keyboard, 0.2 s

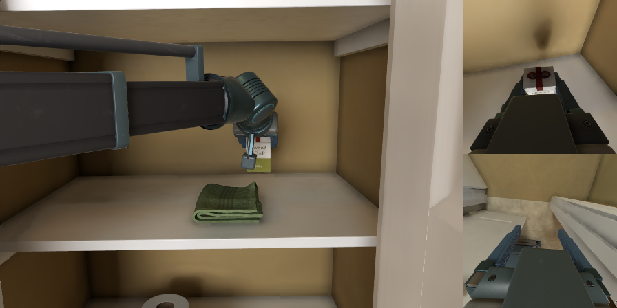R 362 262 -299, 0 100 0, 0 0 -100, 80. L 59 129 812, 12 44 89, 99 0 -13, 52. Camera 1065, 0 18 98, 100 1 0

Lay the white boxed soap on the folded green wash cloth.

L> a27 f1 s24 k1 q2 x2
